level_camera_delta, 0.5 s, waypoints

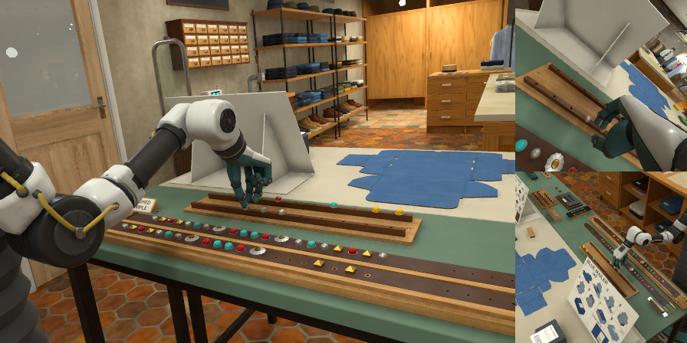R -49 286 811, 1 100 2, 50 -3 86, 17, tips 15 31 124, 24 63 125, 6 63 125, -10 41 66, -21 39 60. Base. Camera 343, -3 27 96, 100 10 0

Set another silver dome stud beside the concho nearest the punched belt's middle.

R503506524500501499501t500500500m500500500r500500500l500500500 B500500500
